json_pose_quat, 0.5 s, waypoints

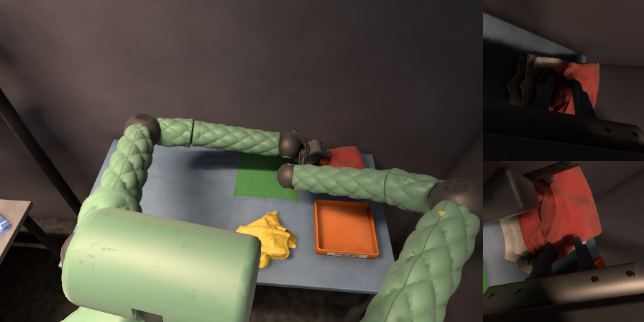R 817 30 68, 71 -42 -56, 20 -64 74, 35. L 916 91 64, 65 -48 -59, 23 -62 75, 32. Base. Camera 24 -142 1097, 52 37 -77, 57 -82 -1
{"right": {"position": [0.817, 0.030, 0.068], "rotation": [0.341, 0.849, 0.247, 0.319], "gripper": 0.035}, "left": {"position": [0.916, 0.091, 0.064], "rotation": [0.358, 0.856, 0.248, 0.277], "gripper": 0.032}, "base": [0.000, 0.000, 0.000]}

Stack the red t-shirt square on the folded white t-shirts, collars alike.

{"right": {"position": [0.818, 0.028, 0.068], "rotation": [0.342, 0.849, 0.248, 0.319]}, "left": {"position": [0.919, 0.088, 0.064], "rotation": [0.357, 0.856, 0.247, 0.280], "gripper": 0.035}}
